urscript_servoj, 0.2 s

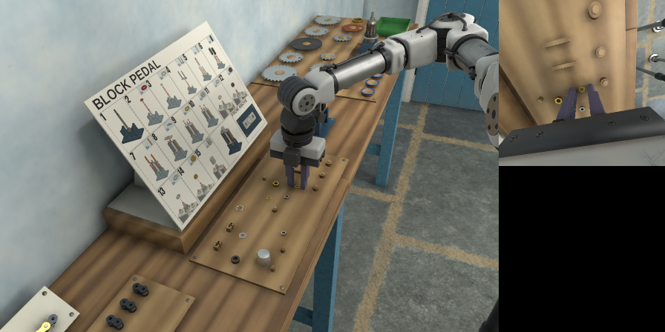R joints 73 87 -100 125 81 -83 142, 624 -71 17, 0 0 -100, -100 -1 0, 21. Torso joints 690. Camera 354 624 643, 39 -69 -61, -89 -45 -7
servoj([1.2703, 1.5121, -1.7526, 2.1749, 1.4140, -1.4567, 2.4751])
rq_move(205)
set_torso([0.690])

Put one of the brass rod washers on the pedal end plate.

servoj([1.2699, 1.5030, -1.7651, 2.1712, 1.3993, -1.4504, 2.4746])
